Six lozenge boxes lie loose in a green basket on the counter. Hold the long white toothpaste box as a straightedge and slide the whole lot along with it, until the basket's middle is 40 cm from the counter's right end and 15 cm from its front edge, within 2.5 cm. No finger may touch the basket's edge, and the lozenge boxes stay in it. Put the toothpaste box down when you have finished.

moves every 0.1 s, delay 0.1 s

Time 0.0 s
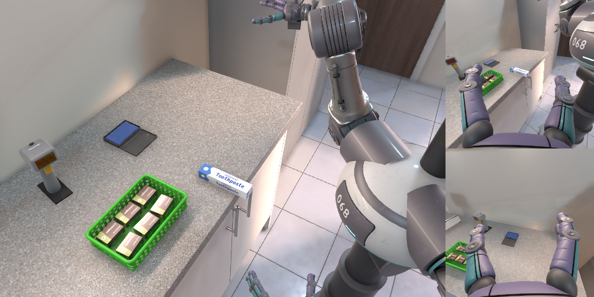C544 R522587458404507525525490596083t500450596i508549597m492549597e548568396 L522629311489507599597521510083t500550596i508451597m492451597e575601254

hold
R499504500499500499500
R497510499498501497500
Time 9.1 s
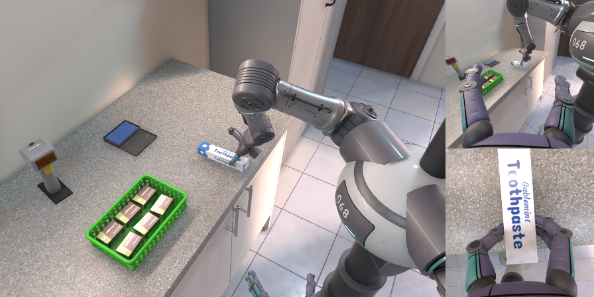C544 R509688431463590522554501584028t500480595i508520597m492519597e517598398 L522629312489507599597521510083t500550596i508451597m492451597e575602254

R476482461494500508500e513481476
R475484459494500508500
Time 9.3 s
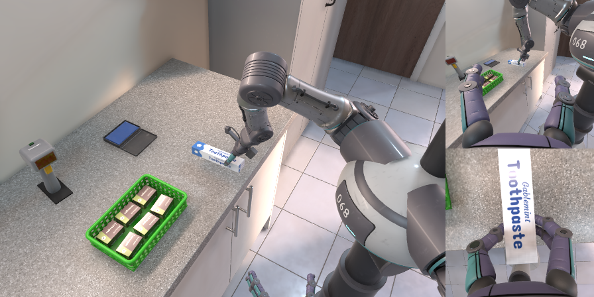C544 R504682423458589518553508584028t500480595i508520597m492519597e519593393 L522629311489507599597521510083t500550596i508451597m492451597e574601254

R474486459494500508500e512487484
R474488459493500508500
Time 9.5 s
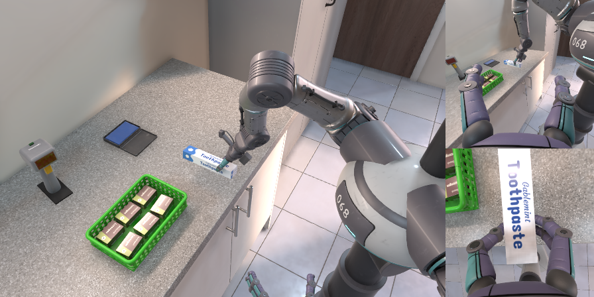C544 R498678414453587514553515584028t500480595i508520597m492519597e522589388 L522629311489507599597521510083t500550596i508451597m492451597e574602254

R473492458493500507500
R472496457492500506500e502501490
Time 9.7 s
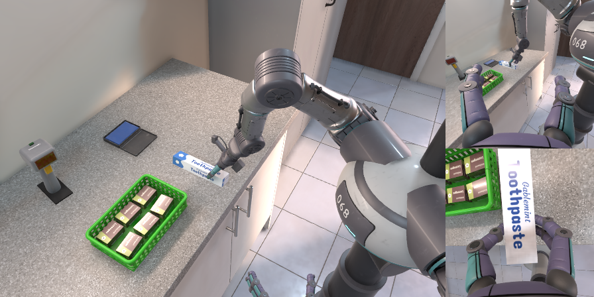C544 R492676405448585510552522583028t500480595i508520597m492519597e525587385 L522629311489507599597521510083t500550596i508451597m492451597e574602254

R472499457492500506500e499505493
R472501459492499506500e496508492
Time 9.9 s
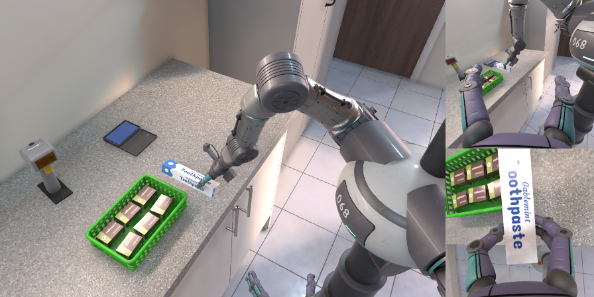C544 R486675395444583505551530581028t500480595i508520597m492519597e525587382 L522629311489507599597521510083t500550596i508451597m492451597e575602254

R472501459491499506500e495511490
R472501458491500506500e495512490
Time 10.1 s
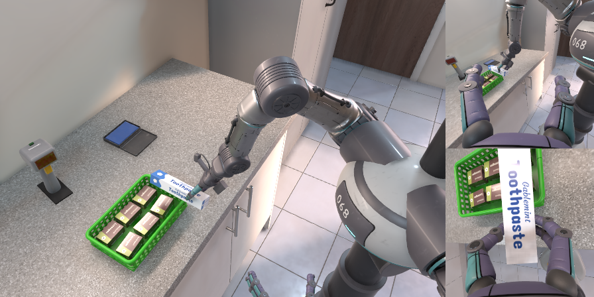C544 R479675386440580500549537579028t500480595i508520597m492519597e524589381 L522629311489507599597521510083t500550596i508451597m492451597e575602254

R472501458491500505500e494514491
R472500458492500505500e494516489
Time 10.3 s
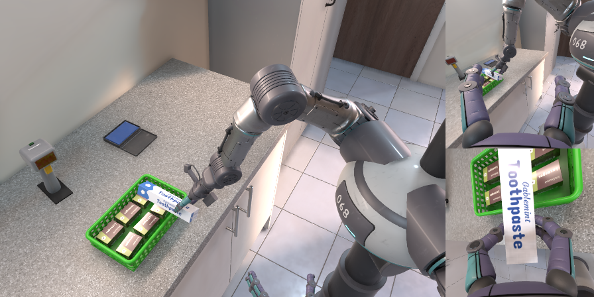C544 R473675376437577494547544576028t500480595i508520597m492519597e523592378 L522629311489507599597521510083t500550596i508451597m492451597e575602254

R473501458492500506500e494519488
R473501458491500506500
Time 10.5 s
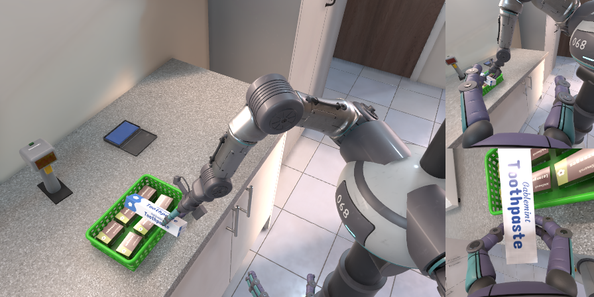C544 R466675367434575489545551573028t500480595i508520597m492519597e522595376 L522629311489507599597521510083t500550596i508451597m492451597e575602254

R472500459491500506500
R472501459492500505500
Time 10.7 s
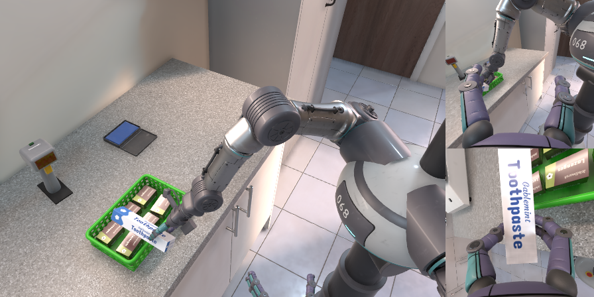C544 R460676357431571484543558570028t500480595i508520597m492519597e521600373 L522629311489507599597521510083t500550596i508451597m492451597e575602254

R474501462493500505500
R477500466493500505500
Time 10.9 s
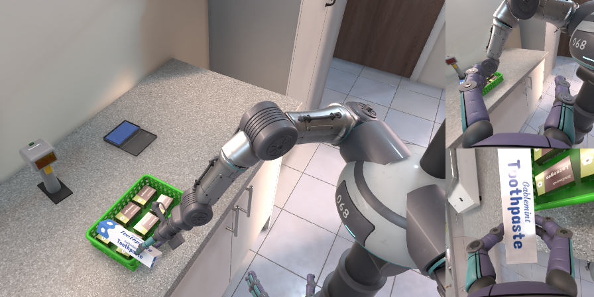C544 R454676348429567480541563566028t500480595i508520596m492519597e520606369 L522629311489507599597521510083t500550596i508451597m492451597e575602254

R483499475495499504500
R490499484497499503500
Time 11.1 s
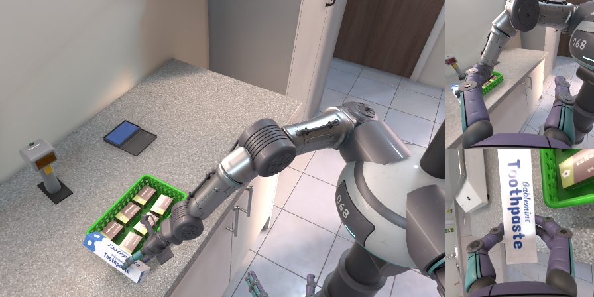C544 R449677340426563477539568562028t500480595i508520596m492519597e520613366 L522629311489507599597521510083t500550596i508451597m492451597e575602254

R495499492
hold
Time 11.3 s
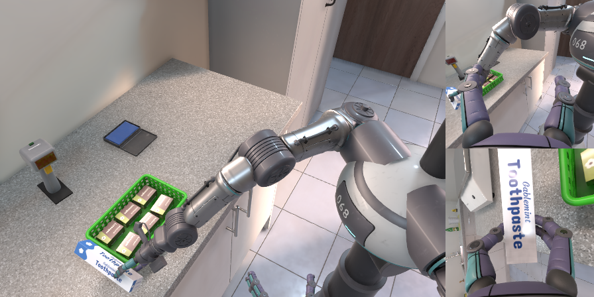C544 R447677337426562475537570561028t500480595i508520596m492519597e520618364 L522629311489507599597521510083t500550596i508451597m492451597e575602254

hold
hold
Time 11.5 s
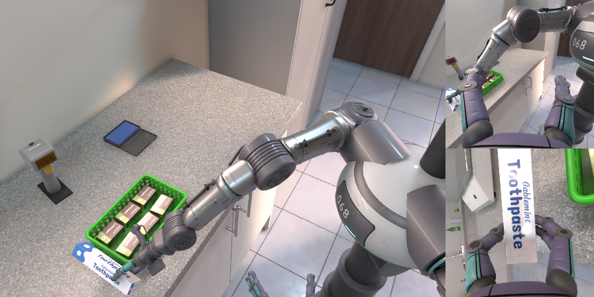C544 R446677336425561474537571561028t500480595i508520596m492519597e520619364 L522629311489507599597521510083t500550596i508451597m492451597e575602254

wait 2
R500498501
hold
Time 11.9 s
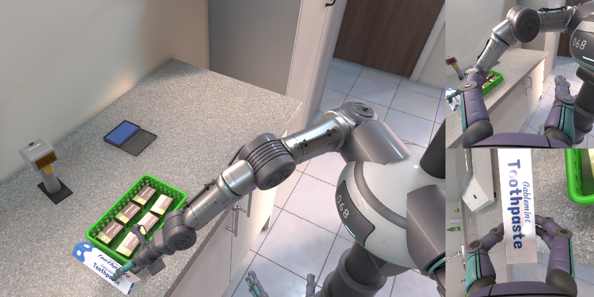C544 R446677336425561474537571561028t500480595i508520596m492519597e520618364 L522629311489507599597521510083t500550596i508451597m492451597e575602254

hold
hold
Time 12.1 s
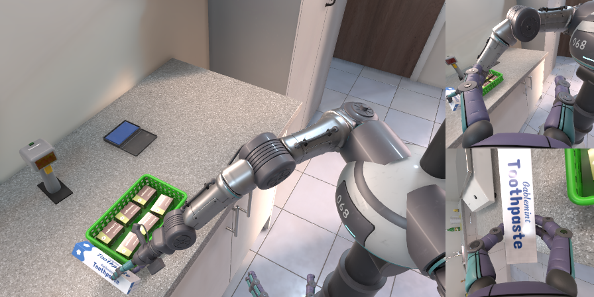C544 R446676336425561474537571561028t500480595i508520596m492519597e520618364 L522629311489507599597521510083t500550596i508451597m492451597e575602254

R501504501
R502511501500500499500
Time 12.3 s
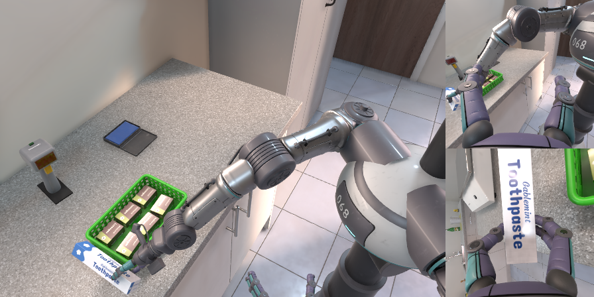C544 R446676336425561474537571561028t500480595i508520596m492519597e520618364 L522629311489507599597521510083t500550596i508451597m492451597e575602254

R502520501501499499500
R503527502502499498500
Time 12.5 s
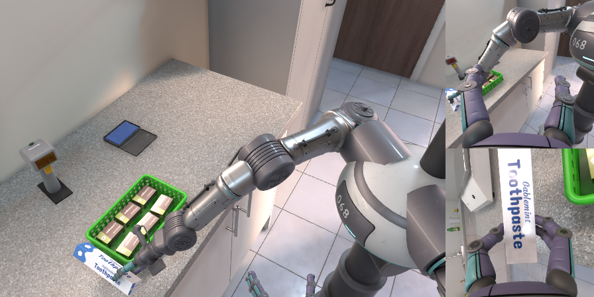C544 R446679336425561474537570561028t500480595i508520596m492519597e520620364 L522629311489507599597521510083t500550596i508451597m492451597e575602254

R505528505502499498500
R506525509502499499500
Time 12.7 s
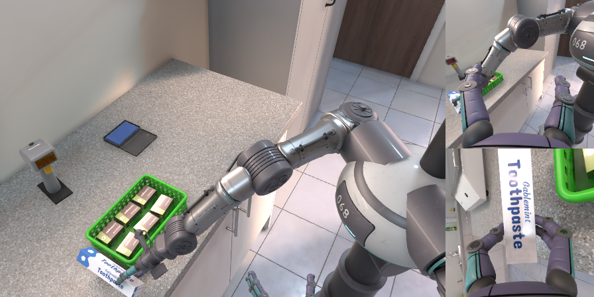C544 R446685336427563475538569562028t500480595i508520596m492519597e519625365 L522629311489507599597521510083t500550596i508451597m492451597e575602254

R508515514502500499500
R511505518502500499500
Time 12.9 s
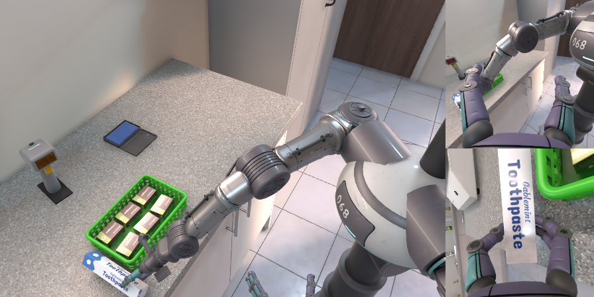C544 R448691338428564475538568563028t500480595i508520596m492519597e519628366 L522629311489507599597521510083t500550596i508451597m492451597e575602254

R515500523505501497500
R518499528507503495500
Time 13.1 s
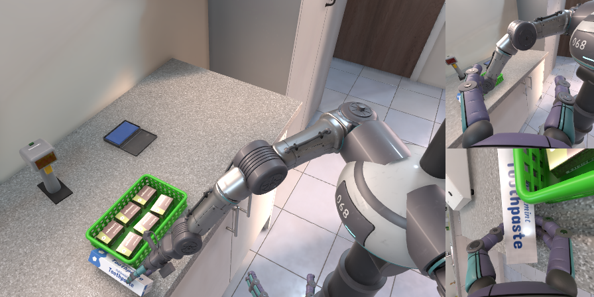C544 R450692342428565476538566564028t500480595i508520597m492519597e517625368 L522629311489507599597521510083t500550596i508451597m492451597e575602254

R519499531508503495500
R519499531508502495500
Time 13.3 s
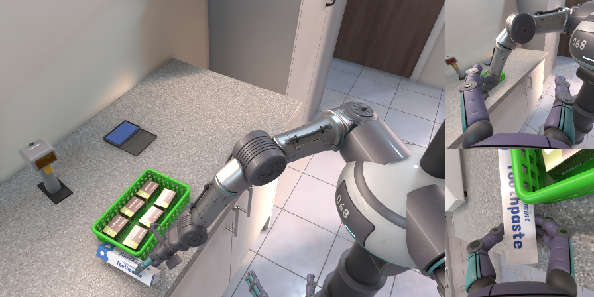C544 R454692348430569481542561567028t500480595i508519597m492519597e517620369 L522629311489507599597521510083t500550596i508451597m492451597e575602254

R519499531508501495500t500534479i500469483m500469483
R519499531508500495500
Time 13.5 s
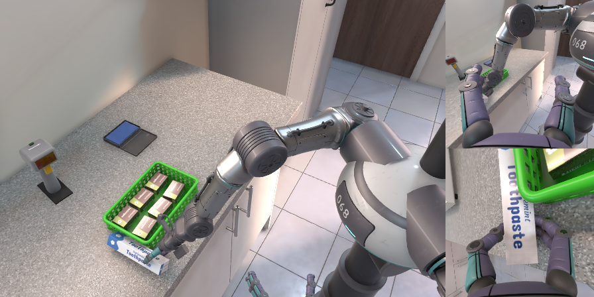C544 R458692355433573486545555570028t500480595i508519597m492519597e517615371 L522629311489507599597521510083t500550596i508451597m492451597e575602254

R519499531508499495500
R519500531508499496500
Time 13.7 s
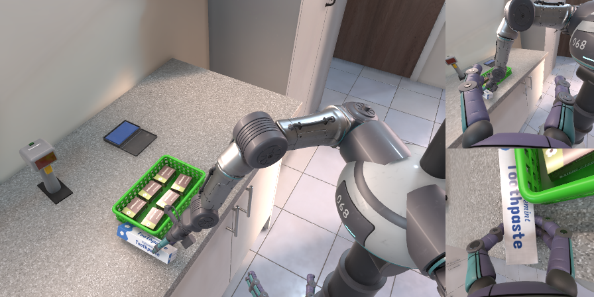C544 R462692362436576491547549573028t500480595i508519597m492519596e517611373 L522629311489507599597521510083t500550596i508451597m492451597e575602254

R519500531508500495500
R519500531508500495500
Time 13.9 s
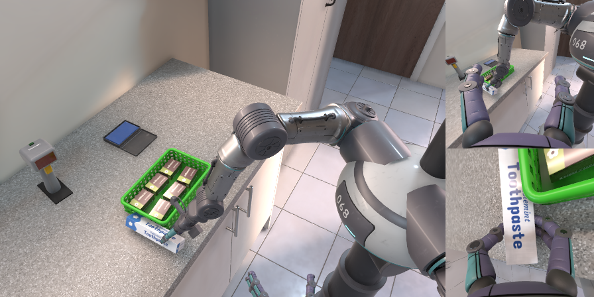C544 R467692369438579495548543576028t500480595i508519596m492519596e517608375 L522629311489507599597521510083t500550596i508451597m492451597e575602254

R519500531508500495500
R519500530508499495500
